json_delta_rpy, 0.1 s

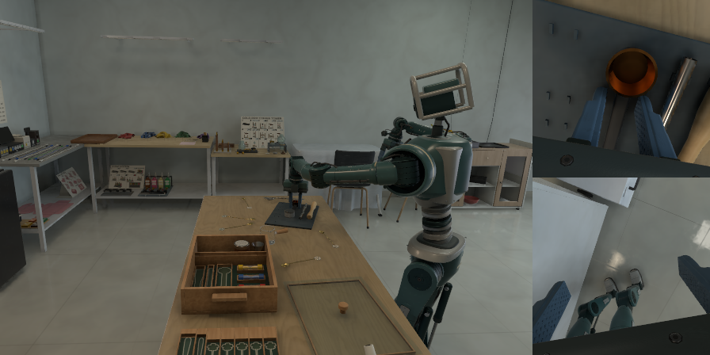R 372 -376 1164, 21 11 -97, -19 -97 -15, 110. L 596 96 990, 0 -1 -100, -89 -46 0, 30. Base. Camera -416 1499 1577, 63 -74 -25, -76 -65 2

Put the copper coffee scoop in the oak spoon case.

{"left": {"grip": 0.00}}
